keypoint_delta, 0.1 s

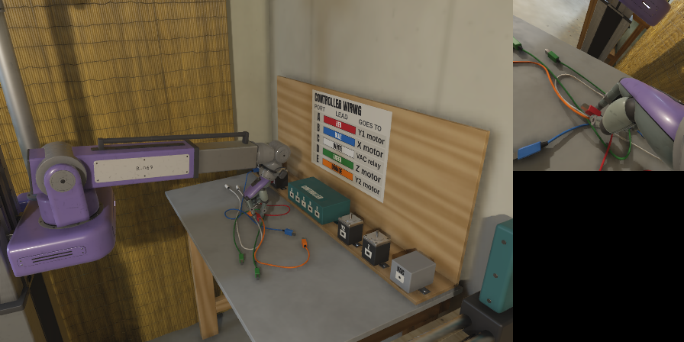R -18 660 1163, 16 98 -9, -97 13 -21, 0, tips 15 40 123, 16 63 122, 7 33 70, -8 29 64, -17 31 57. Base. Camera 716, -2 39 92, 100 4 0

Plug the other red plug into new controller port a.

R500500500505499501496500499t503522490i503480494m500499500r500500499l500500501 B500500500
